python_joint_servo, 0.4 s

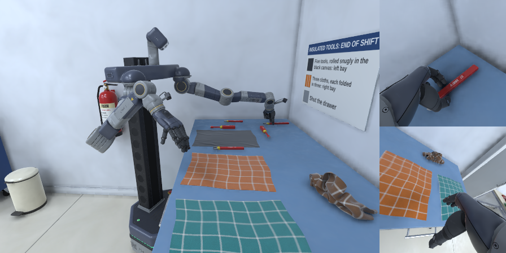R joints 78 61 -53 114 61 -97 15, 431 -360 987, 0 0 -100, 100 0 0, 96, tips 15 -12 123, 21 106 124, 4 106 125, -13 107 122, -28 104 102. L joints 26 77 55 10 -90 -67 90, 603 626 837, 18 7 -98, 34 -94 0, 34, tips 15 -24 124, 24 -72 125, 6 -72 125, -10 -40 66, -21 -39 59. Torso joints 522. Base. Camera 881 -926 1282, -53 80 -30, 84 54 -4
right.servo_j([1.367, 1.073, -0.933, 1.995, 1.065, -1.689, 0.254])
right.gripper.move(0.096)
right.move_thumb(0.015, -0.012, 0.123)
right.move_index(0.021, 0.106, 0.124)
right.move_middle(0.004, 0.106, 0.125)
right.move_ring(-0.013, 0.107, 0.122)
right.move_little(-0.028, 0.104, 0.102)
left.servo_j([0.447, 1.344, 0.962, 0.177, -1.573, -1.169, 1.564])
left.gripper.move(0.034)
left.move_thumb(0.015, -0.024, 0.124)
left.move_index(0.024, -0.072, 0.125)
left.move_middle(0.006, -0.072, 0.125)
left.move_ring(-0.010, -0.040, 0.066)
left.move_little(-0.021, -0.039, 0.059)
torso.move(0.522)
base.move(0.000, 0.000, 0.000)

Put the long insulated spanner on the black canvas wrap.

left.servo_j([0.445, 1.340, 0.961, 0.179, -1.572, -1.166, 1.567])
left.gripper.move(0.030)
left.move_thumb(0.015, -0.025, 0.124)
left.move_index(0.024, -0.068, 0.125)
left.move_middle(0.006, -0.068, 0.125)
